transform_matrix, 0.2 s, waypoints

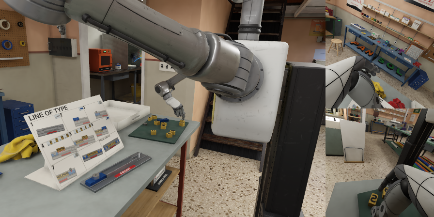R 420 -692 60, -22 -31 -92, -80 59 -1, 25, tips 14 22 134, 16 79 135, 7 47 80, -11 43 71. L 583 99 587, 44 -70 -57, -80 -59 11, 104, tips 9 10 133, 25 -112 135, 6 -113 135, -11 -113 131. Base. Camera 59 791 542, 30 -91 -27, -94 -33 4
right matrix: -0.550 -0.805 -0.223 0.420 -0.741 0.594 -0.314 -0.692 0.385 -0.007 -0.923 0.060; gripper: 0.025; thumb: 0.014 0.022 0.134; index: 0.016 0.079 0.135; middle: 0.007 0.047 0.080; ring: -0.011 0.043 0.071
left matrix: 0.411 -0.801 0.435 0.583 -0.408 -0.589 -0.698 0.099 0.815 0.110 -0.569 0.587; gripper: 0.104; thumb: 0.009 0.010 0.133; index: 0.025 -0.112 0.135; middle: 0.006 -0.113 0.135; ring: -0.011 -0.113 0.131
base: 0.000 0.000 0.000

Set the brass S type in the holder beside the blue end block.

right matrix: -0.526 -0.818 -0.235 0.420 -0.743 0.576 -0.341 -0.699 0.414 -0.004 -0.910 0.055; thumb: 0.013 0.022 0.134
left matrix: 0.411 -0.802 0.435 0.583 -0.407 -0.588 -0.700 0.099 0.816 0.111 -0.567 0.588
